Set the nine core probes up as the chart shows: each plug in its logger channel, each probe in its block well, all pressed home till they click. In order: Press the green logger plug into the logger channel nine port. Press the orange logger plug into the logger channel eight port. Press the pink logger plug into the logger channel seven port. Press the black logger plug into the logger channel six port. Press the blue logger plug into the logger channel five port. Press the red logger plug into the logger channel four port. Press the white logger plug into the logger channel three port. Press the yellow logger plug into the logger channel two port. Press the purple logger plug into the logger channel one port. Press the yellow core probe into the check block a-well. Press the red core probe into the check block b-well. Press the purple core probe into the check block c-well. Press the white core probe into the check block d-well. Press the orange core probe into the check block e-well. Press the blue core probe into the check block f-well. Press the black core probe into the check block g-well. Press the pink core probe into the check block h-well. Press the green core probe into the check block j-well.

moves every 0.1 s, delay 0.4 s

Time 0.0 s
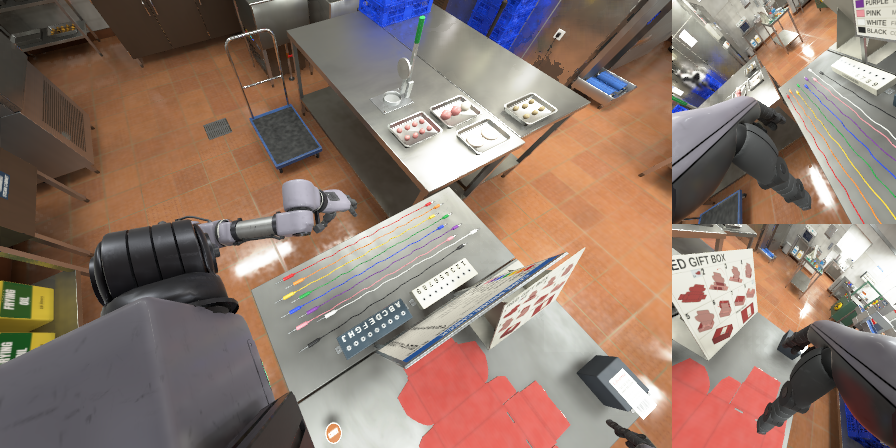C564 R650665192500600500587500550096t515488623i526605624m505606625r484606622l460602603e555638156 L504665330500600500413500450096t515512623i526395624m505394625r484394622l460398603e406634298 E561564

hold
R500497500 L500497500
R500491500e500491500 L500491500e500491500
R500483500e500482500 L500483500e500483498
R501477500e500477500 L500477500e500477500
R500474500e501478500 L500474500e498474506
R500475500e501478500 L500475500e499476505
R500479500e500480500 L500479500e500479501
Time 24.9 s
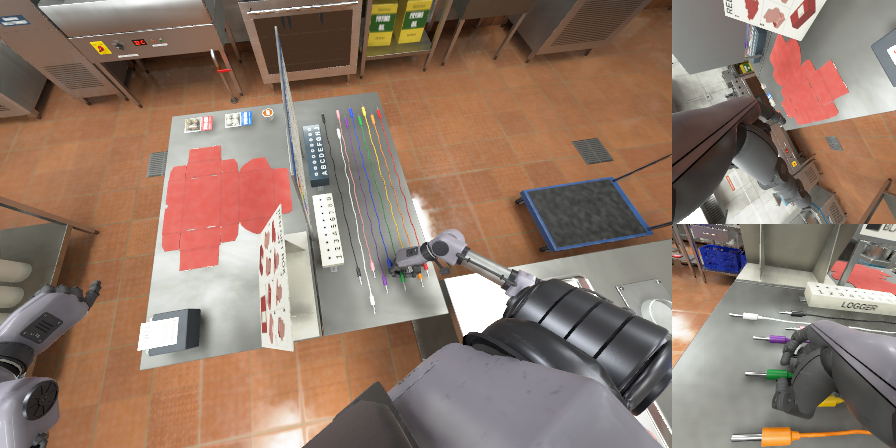C569 R560710281499590457401506515009t516529608i522563610m505543575r489540566l473538559e628623247 L356622251422549538443467425072t515512623i526396624m505456574r489460566l473463559e409614146 E466569

hold
hold
hold
R500501500
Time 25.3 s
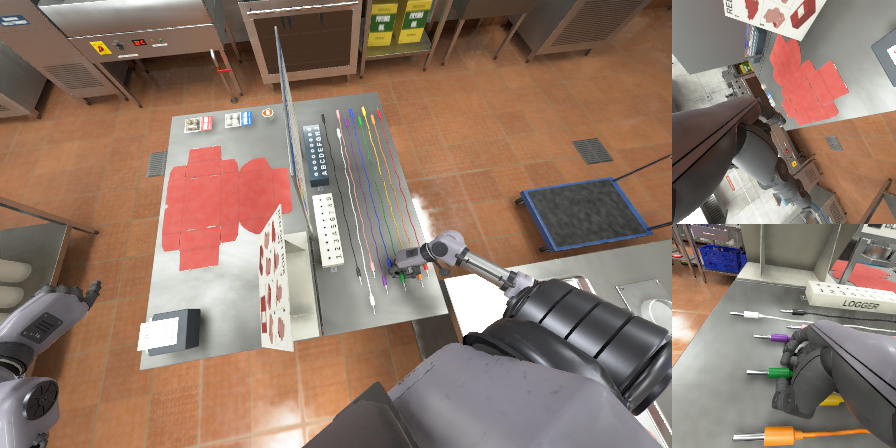C569 R560710280499590457401506515009t516529608i522563610m505543575r489540566l473538559e627623246 L356622251422549538443467425072t515512623i526396624m505456574r489460566l473463559e409614146 E466569

R500502500
R500502500
R500502500
R500502500
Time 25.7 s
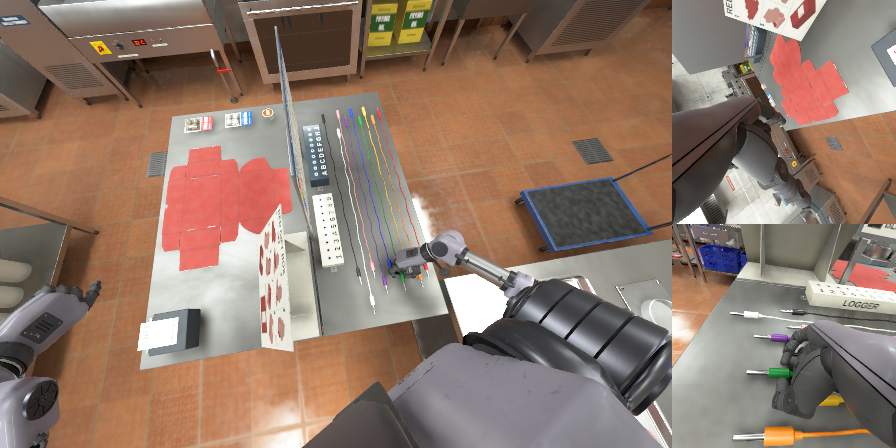C569 R560710280499590457401506515009t516529608i522563610m505543575r489540566l473538559e627623246 L356622251422549538443467425072t515512623i526396624m505456574r489460566l473463559e409614146 E466569

R500502500
R500502500
R500500500
Ri500501500
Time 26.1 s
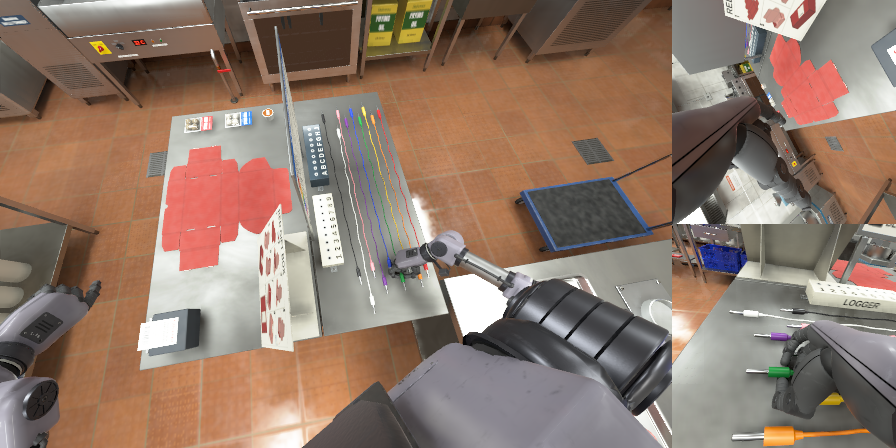C569 R560711280499590457401506515009t516529608i522563610m505543575r489540566l473538559e627624246 L356622251422549538443467425072t515512623i526396624m505456574r489460566l473463559e409614146 E466569

hold
hold
hold
hold
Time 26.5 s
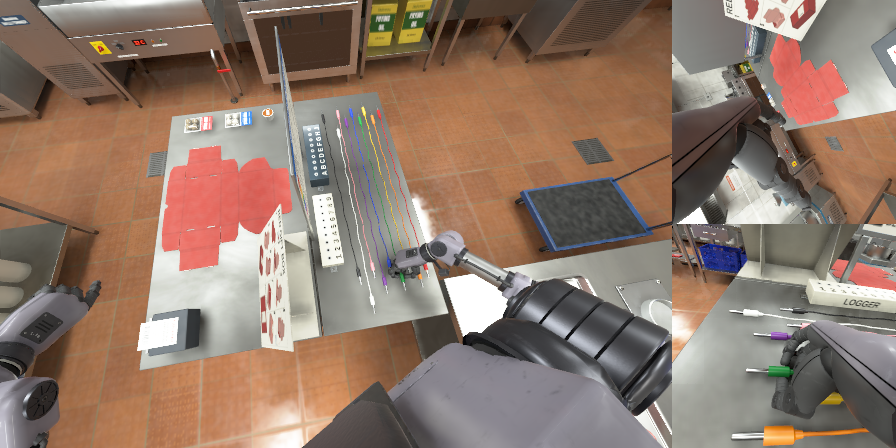C569 R560711280499590457401506515009t516530608i522563609m505543575r489540566l473538559e626624246 L356622251422549538443467425072t515512623i526396624m505456574r489460566l473463559e409614146 E466569

hold
R499501501
R499501501500501500500t499501500
R500500500500500500500
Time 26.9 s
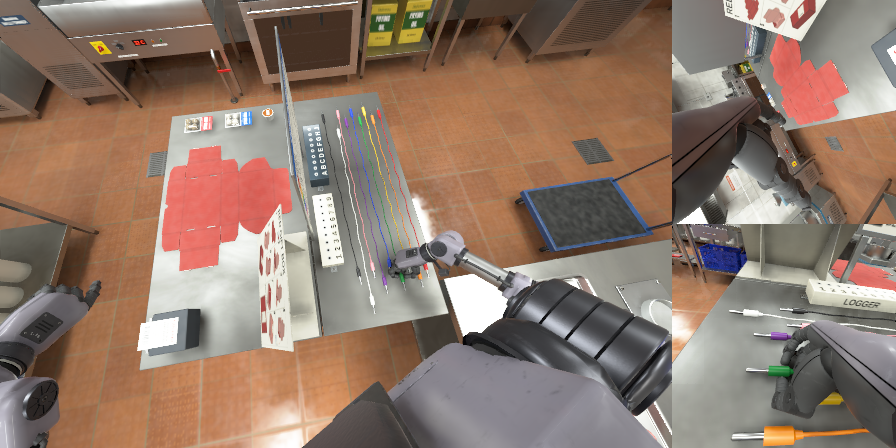C569 R560711280499590457401506515009t516529608i522564610m505543575r489540566l473538559e626624246 L356622251422549538443467425072t515512623i526396624m505456574r489460566l473463559e409614146 E466569

hold
Rt499500501
hold
hold
hold
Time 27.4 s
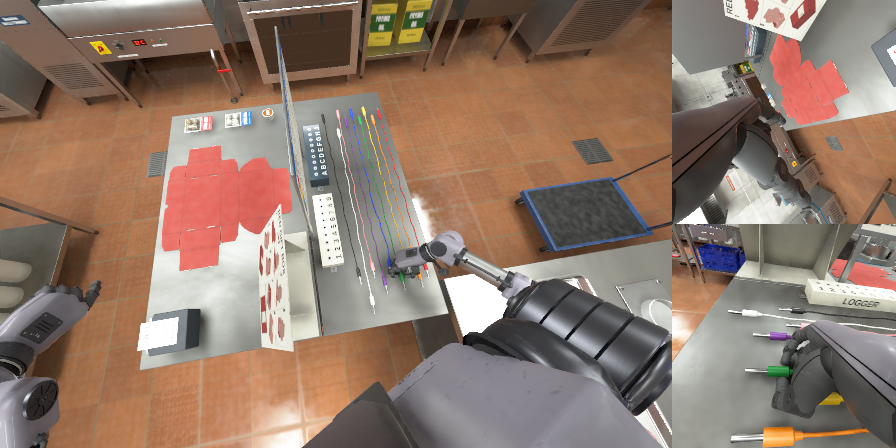C569 R560711281499590457401506515008t516530608i522564610m505543575r489540566l473538559e626624246 L356622251422549538443467425072t515512623i526396624m505456574r489460566l473463559e409614146 E466569

Ri500499500
R499501500500501501500t500503500i500496500
Rt500504500i499495500
R500501500i499495500
Ri500495500
Rt500503498i499495497m500500499r500500499
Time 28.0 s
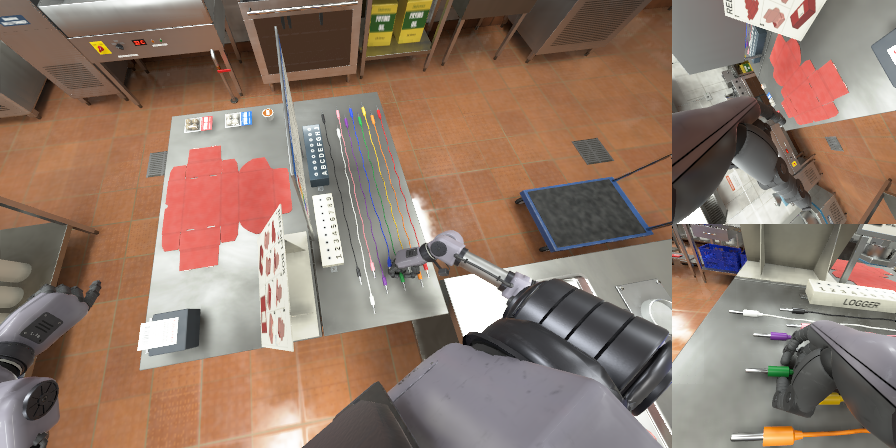C569 R560711281499590457401506515008t515531608i522563610m505543575r489540566l473538559e626624246 L356622251422549538443467425072t515512623i526396624m505456574r489460566l473463559e409614146 E466569

Rt501512494i499487492m500500497r500500497l500500498
Rt503519489i499482486
Rt503517492i499484490m500500497r500500497l500500497
R499498501t502513495i499488494m500500497r500500497
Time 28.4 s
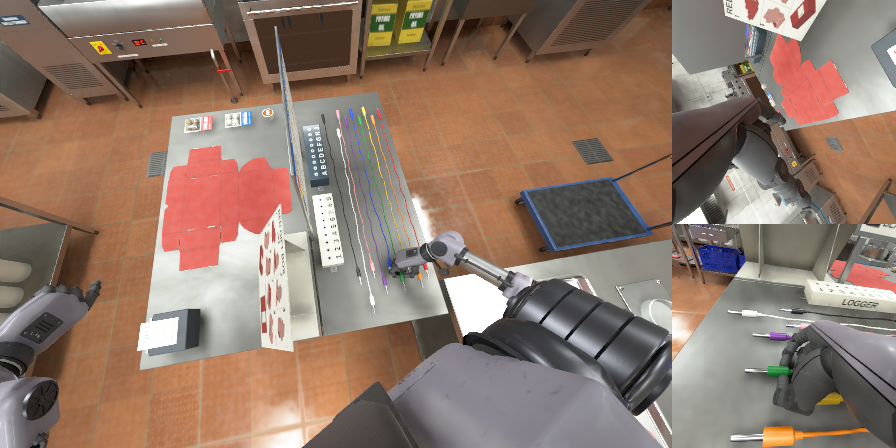C569 R560711281498590457401506516003t516533608i522559610m505543575r489540566l473538559e626624246 L356622251422549538443467425072t515512623i526396624m505456574r489460566l473463559e409614146 E466569

R499495501t502510496i499491496m500500497l500500498
R498490504m500500497r500500497l500500498
R497485507m500500497r500500497l500500498
R491480514m500500497l500500498
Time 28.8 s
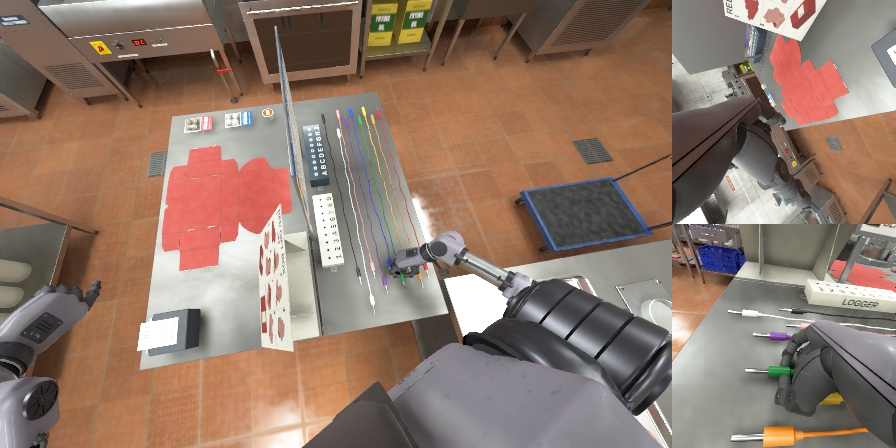C569 R560711281498590457401506516000t514535607i522556608m505544571r489540563l473538557e626624246 L356622251422549538443467425072t515512623i526396624m505456574r489460566l473463559e409614146 E466569

R484475521501499500500m500500497r500501497l500501498
R476473529505498502500
R471473534511497505500m500501497l500501498
R467474537514495507500r500501499
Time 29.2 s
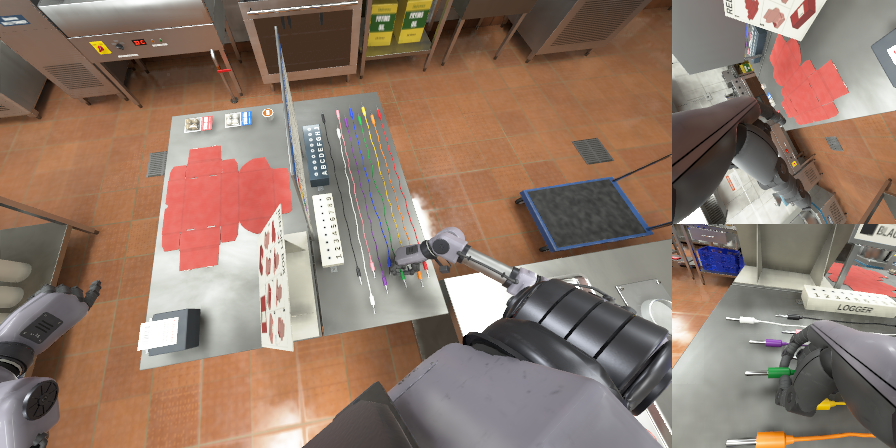C569 R558706283498590457401506516000t514535608i522556609m505544567r489540559l473538554e628622248 L356622251422549538443467425072t515512623i526396624m505456574r489460566l473463559e409614146 E466569

R465477538516494508500r500502499l500501499
R463480538518494509500l500501499
R464484536518494509500t504513494i499488493l500501499
R463486536519494509500t504515492i499486491
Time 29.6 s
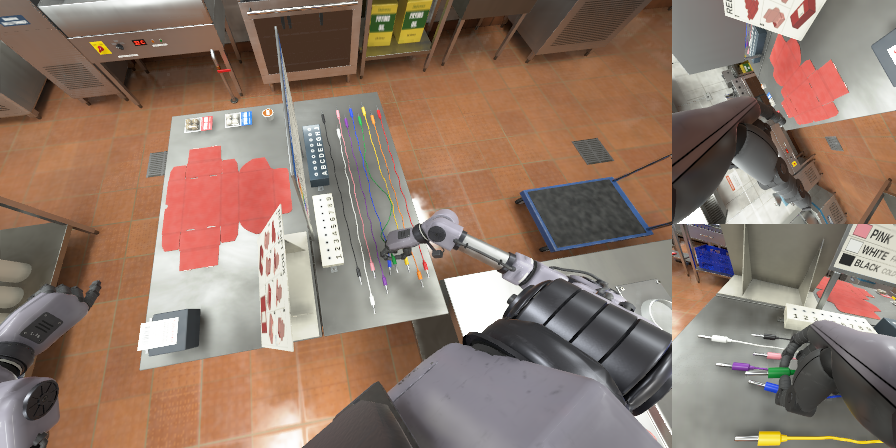C569 R549696294496593464401501513000t514535608i522556609m505544564r488541557l473539553e627622256 L356622251422549538443467425072t515512623i526396624m505456574r489460566l473463559e409614146 E466569

R463487536520494509500t505516491i499485490
R462488536521493510500t504512494i499489493m500501499r500500499l500501499
R463490535522492511500t504513494l500501500
R465492533522493510500t504514493i499487492
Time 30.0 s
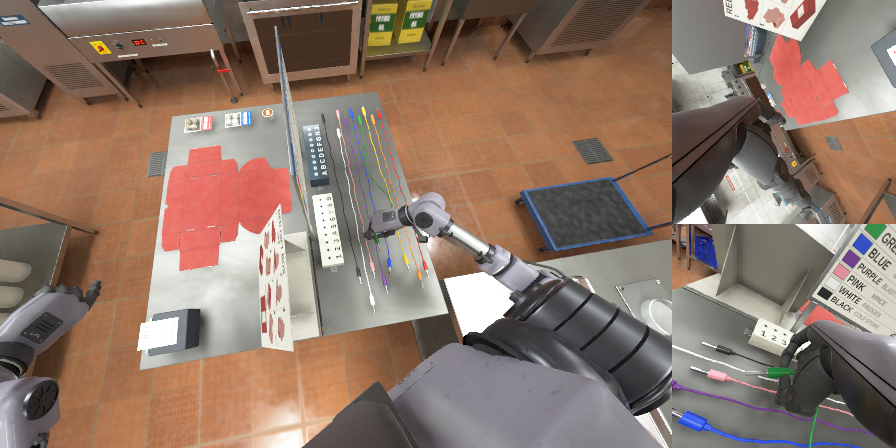C569 R533688311486598488401486502001t514535608i522556609m505545563r488543556l472540551e617630260 L356622251422549538443467425072t515512623i526396624m505456574r489460566l473463559e409614146 E466569

R466493532522493510500t504513494i499488493
R466495530522492511500t503511495i499490494
R468496528522493511500t504513494i499488493r500500501
R470498526522493510500t504515492i499486491
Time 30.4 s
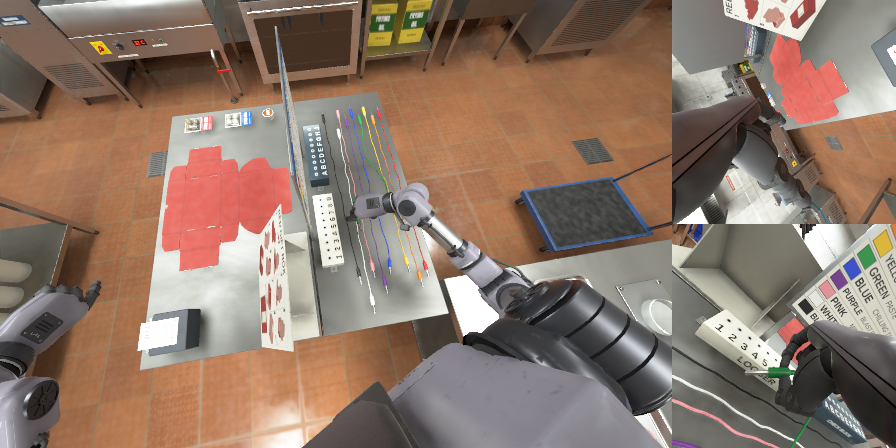C569 R514682329469593518406472483001t514535608i522556609m505546562r488543555l472541550e602640262 L356622251422549538443467425072t515512623i526396624m505456574r489460566l473463559e409614146 E466569

R471500524522493510500t505518490i499484489m500499501
R473503523522493511500t505520489i499482488
R474505521522492511500t505518490i499484489
R478506517520493509500t506520489i499483488
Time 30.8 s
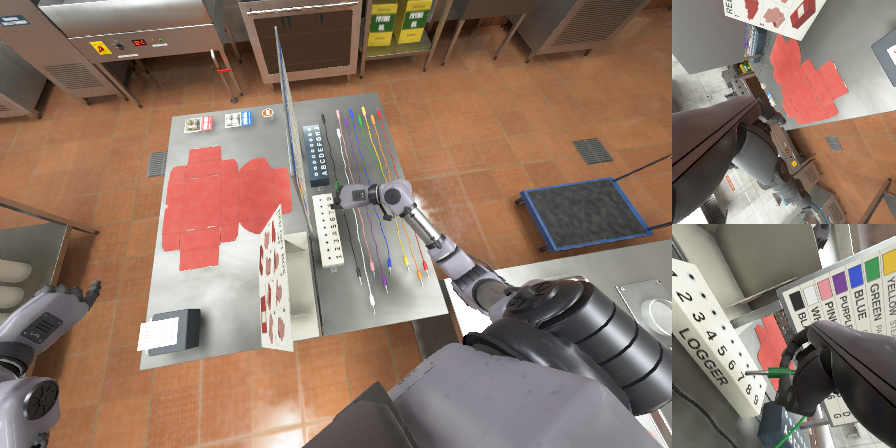C569 R499679342451577541414465463001t514535608i522556609m505546562r488543555l472541551e588645266 L356622251422549538443467425072t515512623i526396624m505456574r489460566l473463559e409614146 E466569

R484507512516495507500t506522487i498481486
R489510508510496504500
R491511506t505517491i499484490m500501499r500500499
R494509504501500500500t505512494i499488493m500501498r500501499l500500499
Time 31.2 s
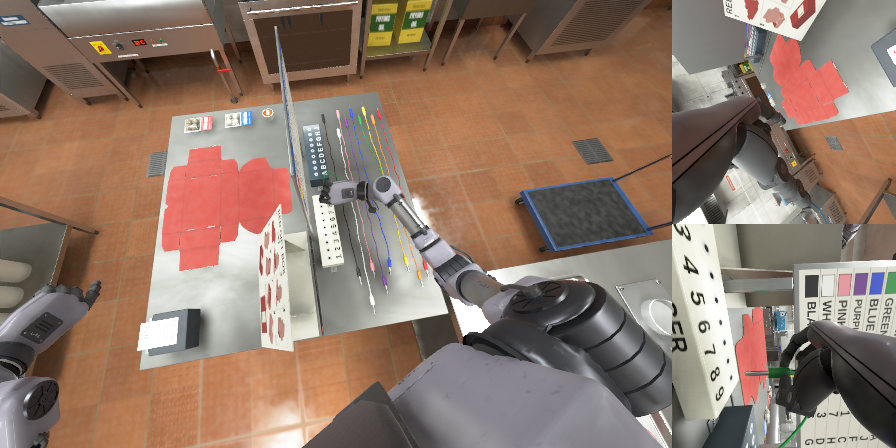C569 R486680352435552555425467443000t513535608i522556608m505545563r488543556l472541551e577646272 L356622251422549538443467425072t515512623i526396624m505456574r489460566l473463559e409614146 E466569

R498506501t505509496i499491495m500501499
hold
R501501500r500500501
hold
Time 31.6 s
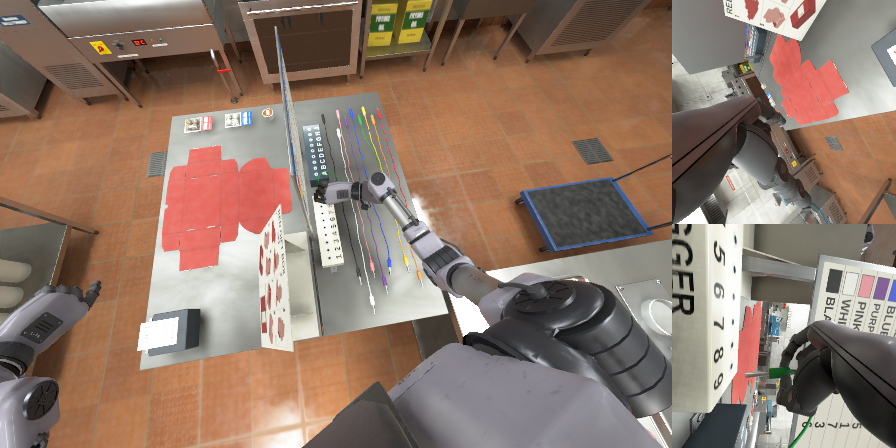C569 R481683355430542558429470436000t513535607i522556609m505545562r488543555l472541551e570645277 L356622251422549538443467425072t515512623i526396624m505456574r489460566l473463559e409614146 E466569

hold
R499502499498500502500
R499503499496500505500
R498504499495499506500
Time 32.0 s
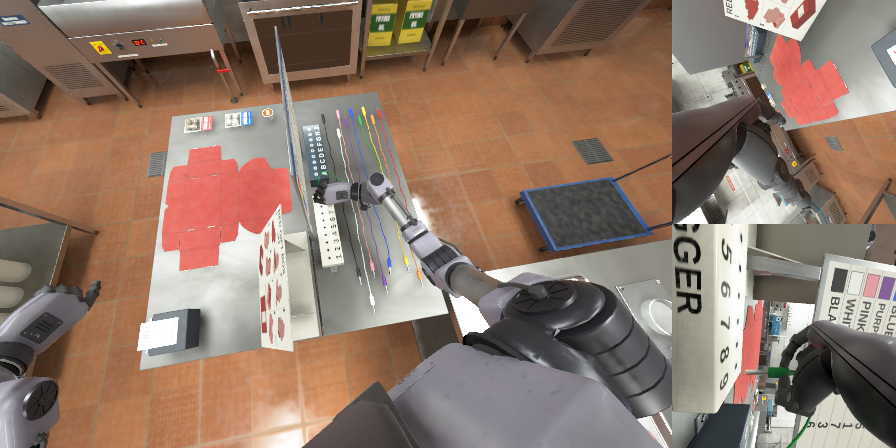C569 R481685356431542559429471436002t514534608i522556609m505546562r488544555l472541550e569645278 L356622251422549538443467425072t515512623i526396624m505456574r489460566l473463559e409614146 E466569

R499504500495499505500
R499503500497500503500
R500503500
R500502500
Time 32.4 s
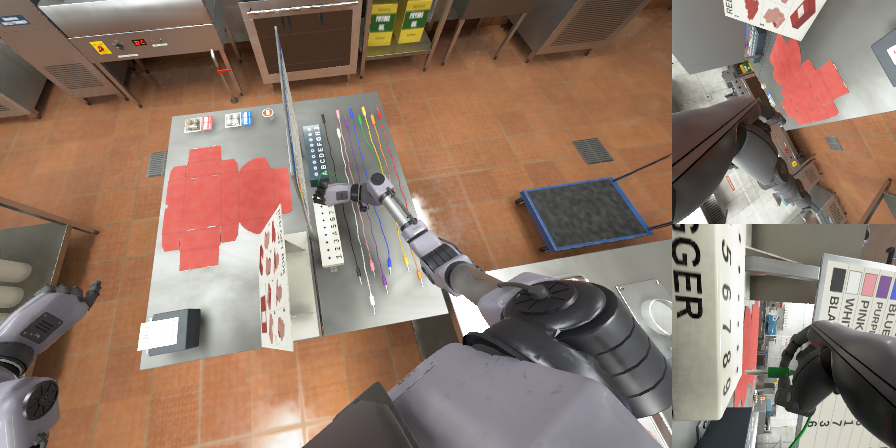C569 R480686355429541557430465438002t514534608i522556609m505546562r488544556l472541550e569645278 L356622251422549538443467425072t515512623i526396624m505456574r489460566l473463559e409614146 E466569

hold
hold
hold
R501501501
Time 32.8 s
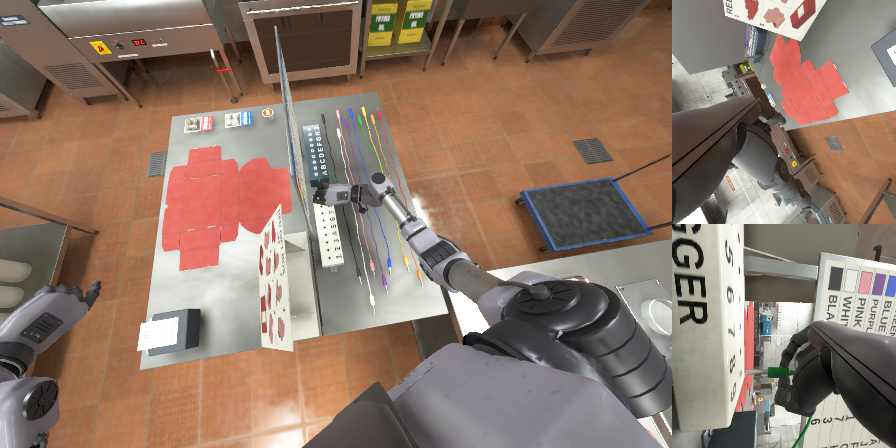C569 R480687355427540555432460439002t514534608i522556609m505546562r488544556l472541550e568644280 L356622251422549538443467425072t515512623i526396624m505456574r489460566l473463559e409614146 E466569

hold
R501501501
hold
R500501500
R500502500
R500502500
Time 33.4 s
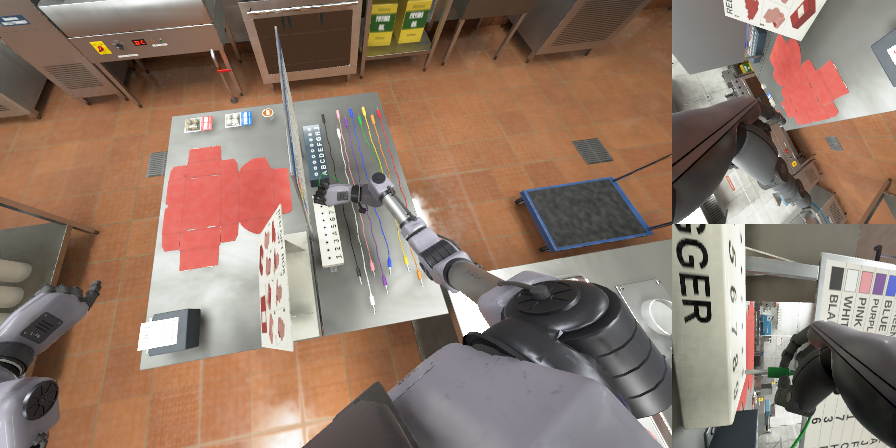C569 R480687355427540555432460439002t514534608i522556609m505546562r488544556l472541550e568644281 L356622251422549538443467425072t515512623i526396624m505456574r489460566l473463559e409614146 E466569

R500502500
R500503500
R500503500
R500502500
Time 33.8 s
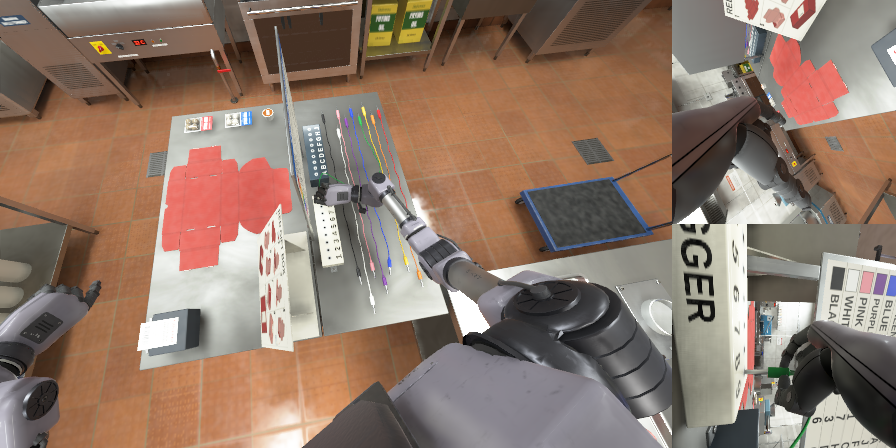C569 R480688355427540555432460439002t514534608i522556609m505546562r488544556l472541550e567643281 L356622251422549538443467425072t515512623i526396624m505456574r489460566l473463559e409614146 E466569

R500502499
R500503499
R500503498
hold
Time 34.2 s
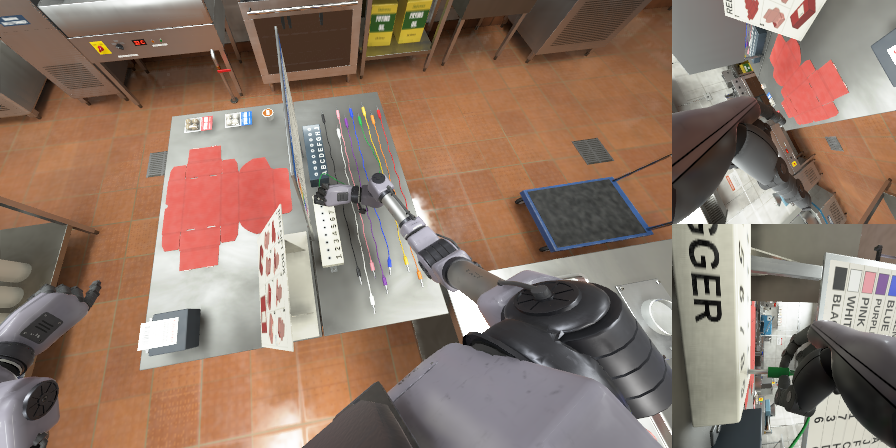C569 R480689355427540555432460439002t514534608i522556609m505546562r488544556l472541550e567643281 L356622251422549538443467425072t515512623i526396624m505456574r489460566l473463559e409614146 E466569

hold
hold
R500502500
R500504500t503509496i500493496m500499501r500499500l500500501
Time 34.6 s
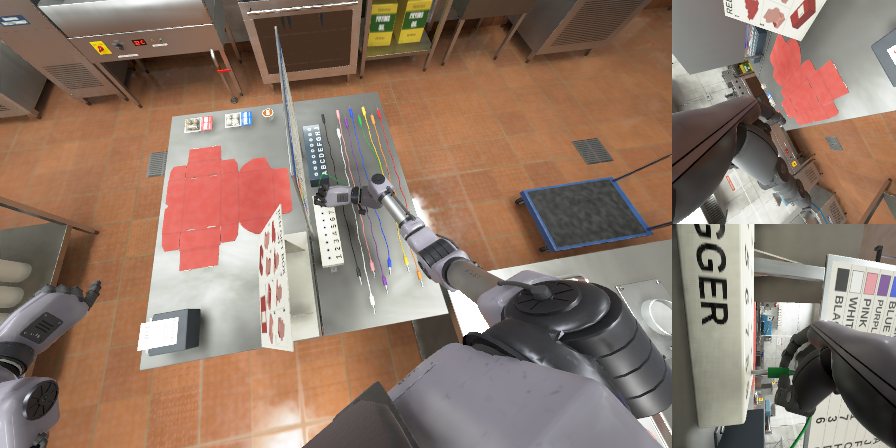C569 R480690355427540555432460439002t514534608i522556609m505546562r488544556l472541550e566643281 L356622251422549538443467425072t515512623i526396624m505456574r489460566l473463559e409614146 E466569

R500505500t503508496
R501506499
R501507499t503510496i499491495
R501507499t503511495i499489493
R501506500t504512494i499488492
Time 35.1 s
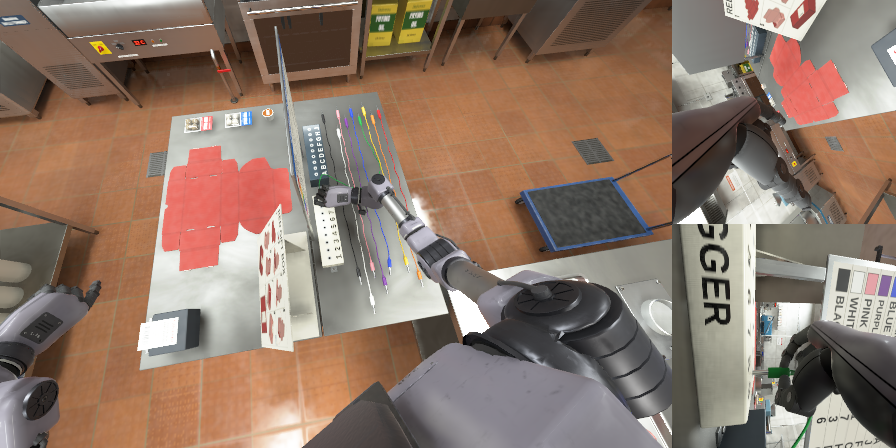C569 R480691355427540555432460439002t514534608i522556609m505546562r488544556l472541550e566643282 L356622251422549538443467425072t515512623i526396624m505456574r489460566l473463559e409614146 E466569

R501506500t504514494i499487492
R502508499t505515493i499486491
R503509499
R502509499t506514493
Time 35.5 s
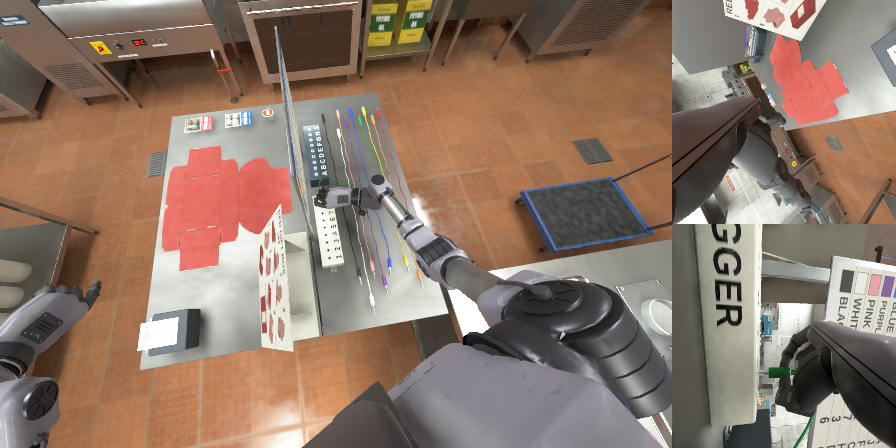C569 R480693355427540555432460439001t513535608i522556609m505545562r488543556l472541551e565643282 L356622251422549538443467425072t515512623i526396624m505456574r489460566l473463559e409614146 E466569

R502510499t506513494
R503511498
R503512498
R502512498
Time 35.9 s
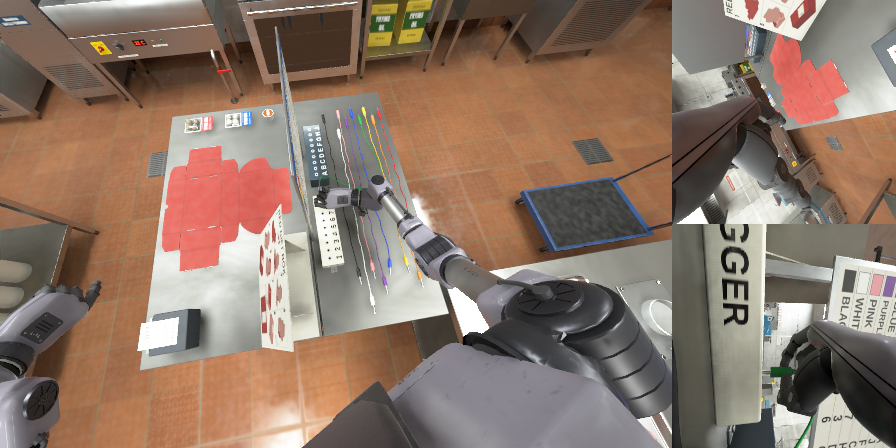C569 R480694355427540555432460439000t512536607i522557608m505545562r488543556l472541551e565642283 L356622251422549538443467425072t515512623i526396624m505456574r489460566l473463559e409614146 E466569

R502509499
hold
R502505499
hold
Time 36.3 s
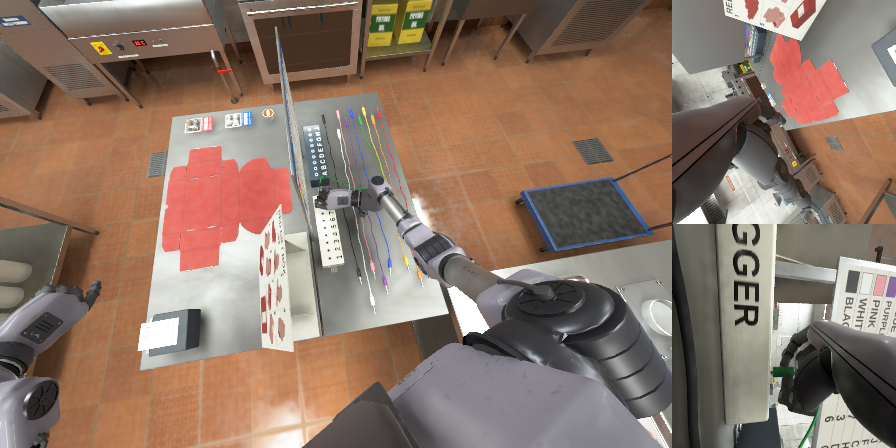C569 R481696355427540555432460439000t511537607i522557608m505545562r488543556l472541551e564642284 L356622251422549538443467425072t515512623i526396624m505456574r489460566l473463559e409614146 E466569

hold
R501502500t504506498i499492496
R501499501t500501500i500499500
R501498500t500499500i500501500
R502498500
R505497498500500500500t500499499i500500499
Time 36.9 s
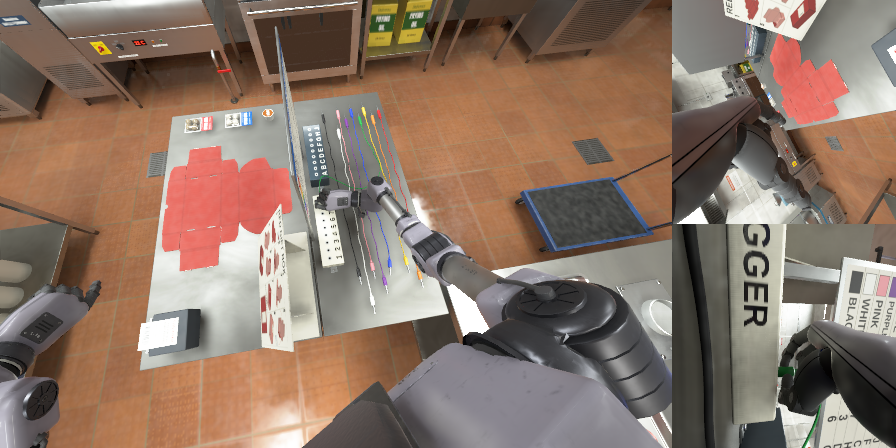C569 R480697355427540555432460439000t511537607i522557608m505545562r488543556l472541551e563642285 L356622251422549538443467425072t515512623i526396624m505456574r489460566l473463559e409614146 E466569

R510495495t500499499i500500499
R520492488t500496500i500503499
R530490482499500499500
R540489474493502496500t502497501m500499505r500498504l500498503
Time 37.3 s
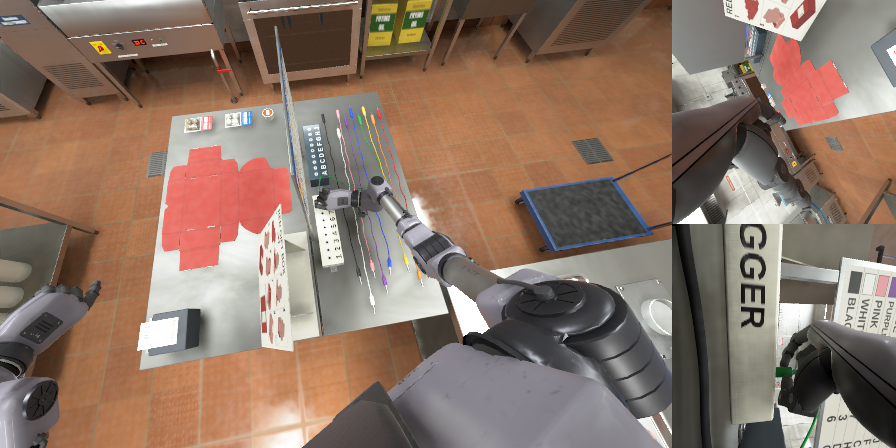C569 R481697355427541555432460439002t511535607i522559609m505545562r488543556l472541551e563642284 L356622251422549538443467425072t515512623i526396624m505456574r489460566l473463559e409614146 E466569

R546488469487504494500t503498501i500501501m500499506r500499505l500499504
R549489466483505492500t503498501i500501501m500500506r500500506l501497506
R547491467481506490500t502499501m500500506r500499506l500498506
R546493467479506489500t502499501m500500505
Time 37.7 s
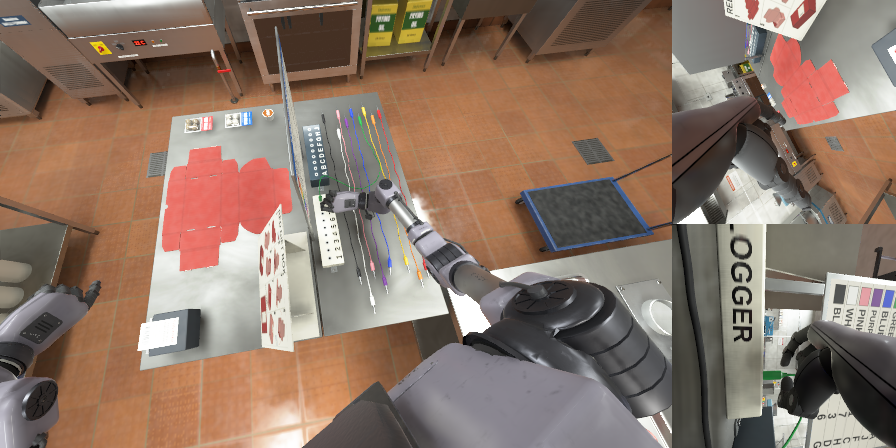C569 R489693350428542555431460439006t511533607i522561608m505545562r488543556l472541551e574644277 L356622251422549538443468425072t515512623i526396624m505456574r489460566l473463559e409614146 E466569

R546495467479506489500m500500504r500498503
R546497467478507489500m500500502l500500501
R544498468478507489500r500500501
R543499469478507488500
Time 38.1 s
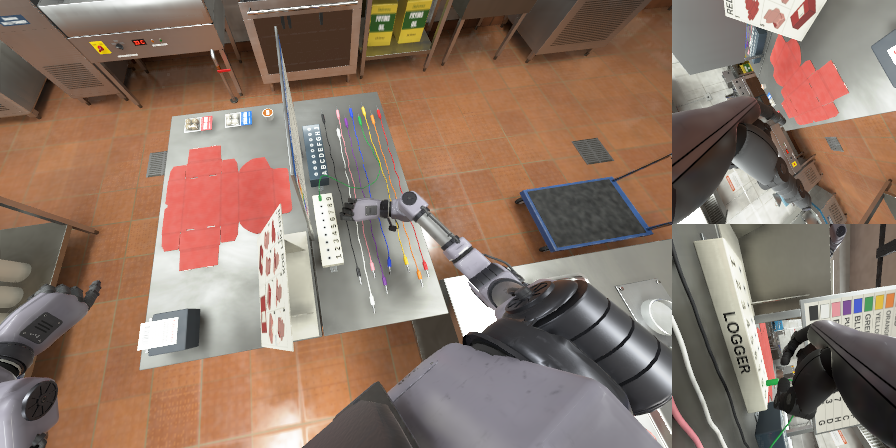C569 R510690337438563548422458454008t514530608i522563609m505544570r488542562l473538557e601640265 L356622251422550538443468425072t515512623i526396624m505456574r489460566l473463559e409614146 E466569

R544501469477507487500
R542503470477507488500
R542504470476507488500
R541506471476506488500
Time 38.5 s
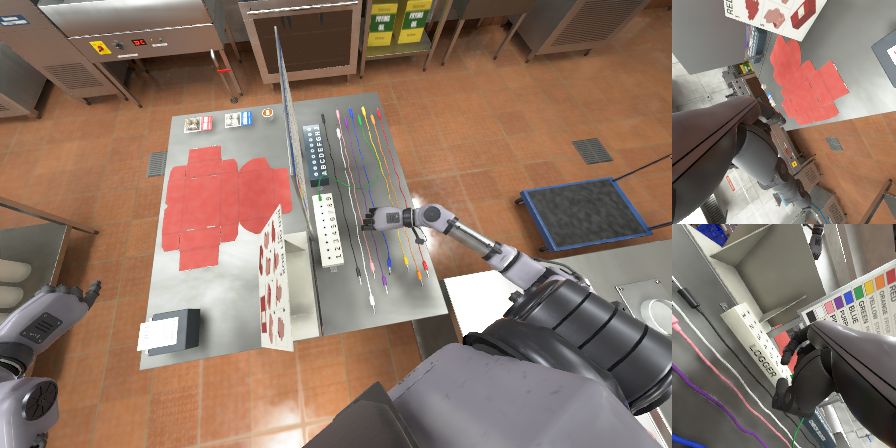C569 R530689322455584529411461476009t515530608i522563609m505544574r489540565l473538559e623625262 L356622251422550538443468425072t515512623i526396624m505456574r489460566l473463559e409614146 E466569

R540508472477506487500
R538511473477507487500
R535514474477507488500
R530516478480506489500
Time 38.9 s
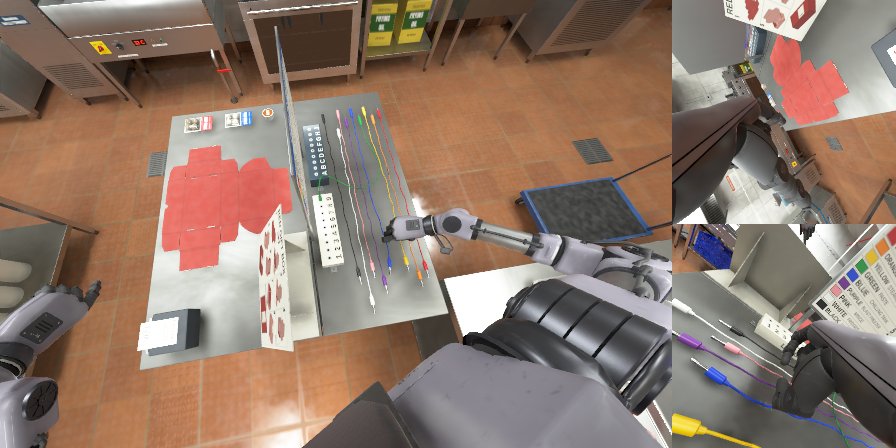C569 R550690308475597502403475497009t516530608i522563609m505544574r489540566l473538559e637602270 L356622251422549538443467425072t515512623i526396624m505456574r489460566l473463559e409614146 E466569

R522517484485504491500
R513516490491502495500
R507515495
R503510498
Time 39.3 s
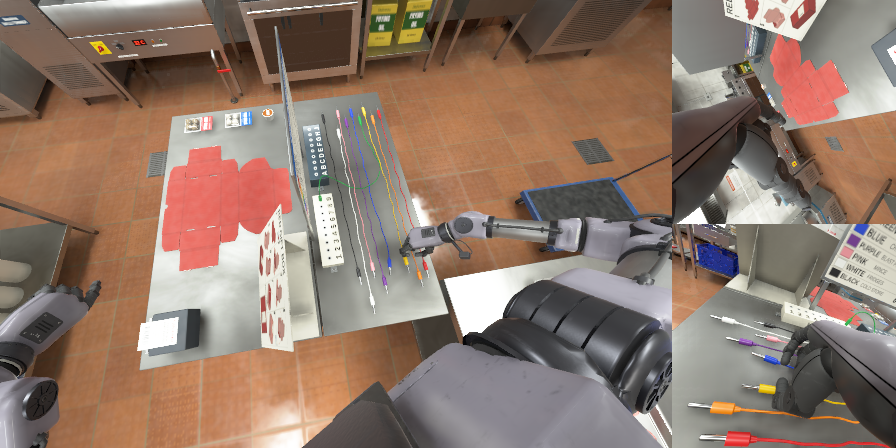C569 R567695296491595471401495512009t516530608i522563609m505544574r489540566l473538559e639591276 L356622251422549538443467425072t515512623i526396624m505456574r489460566l473463559e409614146 E466569

R501506499
hold
R500501501
hold
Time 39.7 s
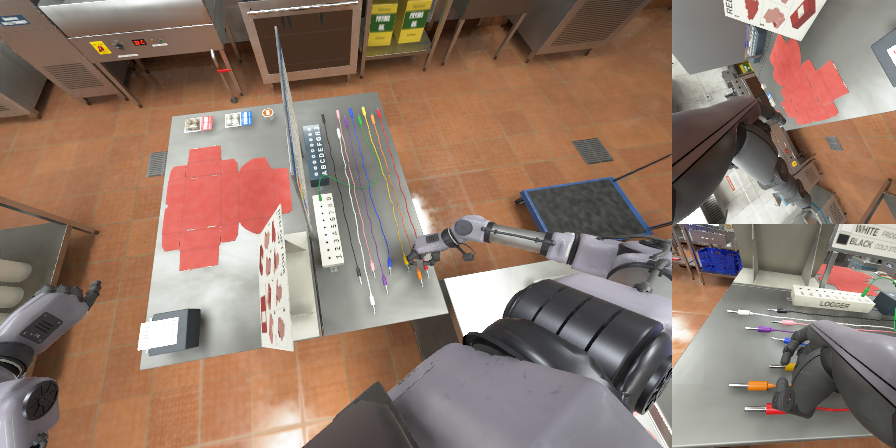C569 R574701290498590457401505516009t516530608i522563609m505544574r489540566l473538559e638599268 L356622251422549538443467425072t515512623i526396624m505456574r489460566l473463559e409614146 E466569

hold
hold
R502505490
R504511481
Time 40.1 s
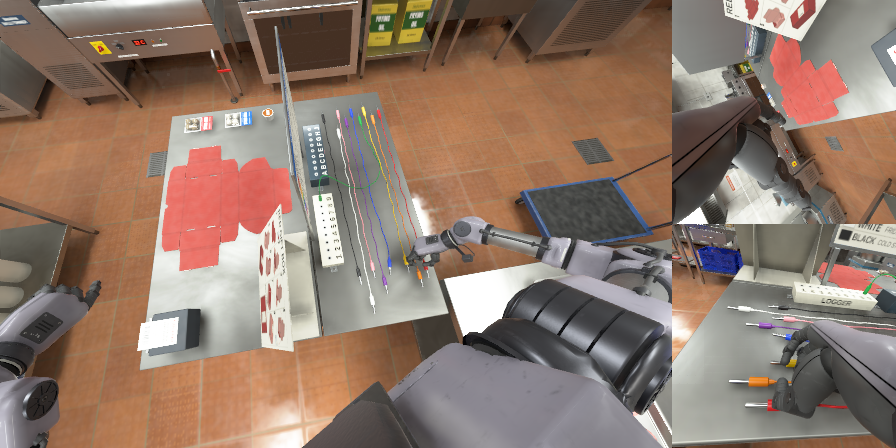C569 R574703290498591458401505516009t516530608i522563609m505544574r489540566l473538559e638602266 L356622251422549538443467425072t515512623i526396624m505456574r489460566l473463559e409614146 E466569

R504515480
R502515487500500499500
R501512494
R500509498
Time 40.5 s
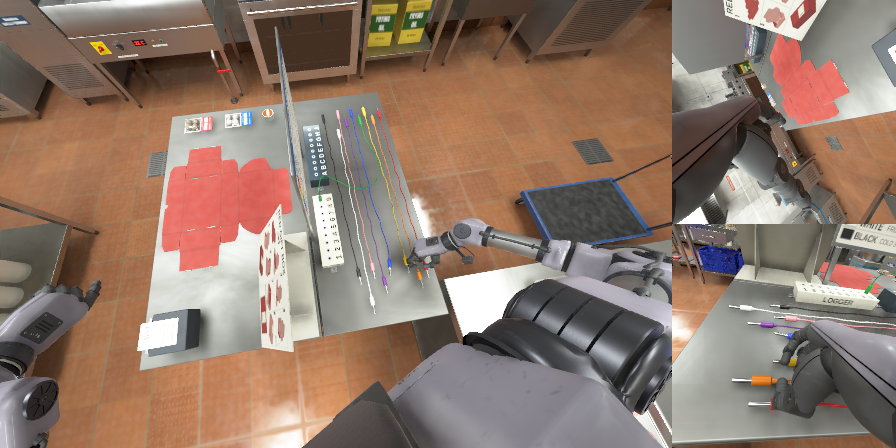C569 R575704288498591458401505516009t516530608i522563609m505544574r489540566l473538559e638602265 L356622251422549538443468425072t515512623i526396624m505456574r489460566l473463559e409614146 E466569

R500506500
R500504500
hold
hold
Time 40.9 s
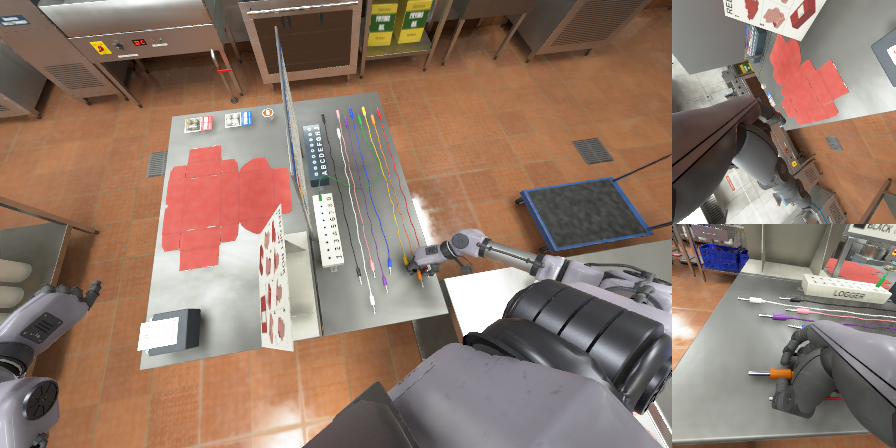C569 R576710283499590457402506516009t516530608i522563609m505544574r489540566l473538559e637608257 L356622251422549538443467425072t515512623i526396624m505456574r489460566l473463559e409614146 E466569

Rt497500501
hold
R500501499t496499501
R500499499
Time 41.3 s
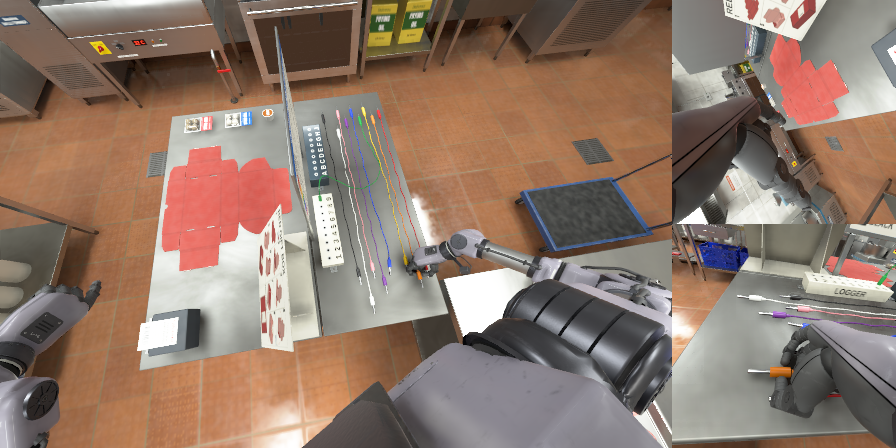C569 R576711283499591458402507516008t517530608i522563609m505544574r489540566l473538559e636610256 L356622251422549538443467425072t515512623i526396624m505456574r489460566l473463559e409614146 E466569

R501495500t496499501
R501490501
R500489501t501500500
R499491501
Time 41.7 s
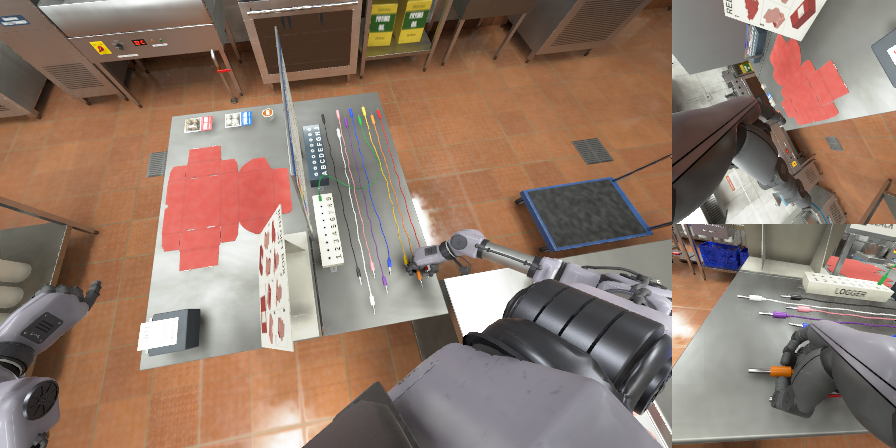C569 R576711283499591458402507516008t517530608i522563609m505544574r489540566l473538559e636610256 L356622251422549538443467425072t515512623i526396624m505456574r489460566l473463559e409614146 E466569

R498491504
R498489510
R497490514499501500500
R497493516499503500500
